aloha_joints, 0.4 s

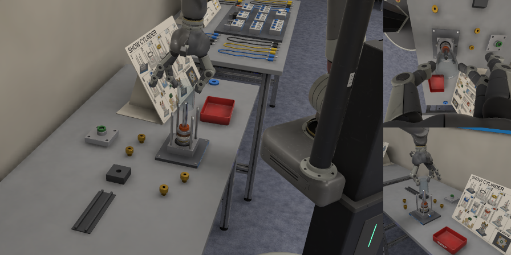R joints -74 3 -35 116 -17 69 -25, 390 277 245, 3 3 -100, 72 70 4, 50, tips 0 -38 176, 30 95 176, 0 35 178, -30 98 175. Torso joints 705. Base. Camera -653 909 824, 72 -46 -51, -51 -86 6
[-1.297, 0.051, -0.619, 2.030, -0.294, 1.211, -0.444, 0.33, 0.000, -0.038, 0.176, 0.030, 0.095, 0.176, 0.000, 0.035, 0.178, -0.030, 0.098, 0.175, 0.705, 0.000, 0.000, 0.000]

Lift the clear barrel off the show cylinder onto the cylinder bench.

[-1.364, 0.056, -0.517, 1.931, -0.353, 1.331, -0.238, 0.23, 0.000, -0.022, 0.172, 0.030, 0.094, 0.177, 0.000, 0.012, 0.172, -0.030, 0.095, 0.176, 0.705, 0.000, 0.000, 0.000]
